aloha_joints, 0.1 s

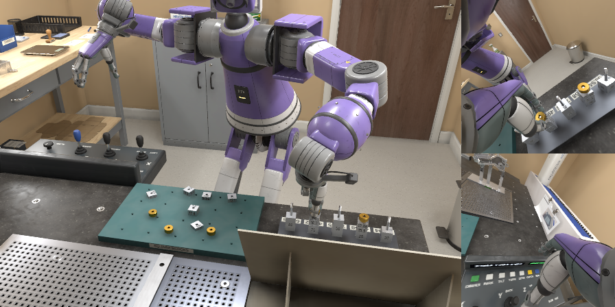R joints 118 97 -65 143 80 -90 62, 350 -333 272, 0 0 -100, 95 -30 0, 96, tips 15 -12 123, 21 106 124, 4 106 125, -13 107 122. L joints 114 58 -104 70 112 -110 -152, 425 403 91, -1 0 -100, 96 27 -1, 14, tips 15 -32 124, 24 -61 126, 5 -59 125, -10 -43 55. Torso joints 445. Camera 1225 640 695, -76 -44 -48, -50 87 -1
[1.988, 1.013, -1.813, 1.217, 1.950, -1.919, -2.652, 0.14, 0.015, -0.032, 0.124, 0.024, -0.061, 0.126, 0.005, -0.059, 0.125, -0.010, -0.043, 0.055, 2.063, 1.690, -1.135, 2.496, 1.389, -1.578, 1.075, 1.00, 0.015, -0.012, 0.123, 0.021, 0.106, 0.124, 0.004, 0.106, 0.125, -0.013, 0.107, 0.122, 0.445]

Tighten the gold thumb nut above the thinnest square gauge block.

[1.977, 1.036, -1.790, 1.197, 1.996, -1.892, -2.552, 0.16, 0.015, -0.030, 0.123, 0.023, -0.062, 0.126, 0.005, -0.060, 0.125, -0.010, -0.043, 0.056, 2.063, 1.690, -1.135, 2.496, 1.388, -1.579, 1.076, 1.00, 0.015, -0.012, 0.123, 0.021, 0.106, 0.124, 0.004, 0.106, 0.125, -0.013, 0.107, 0.122, 0.445]
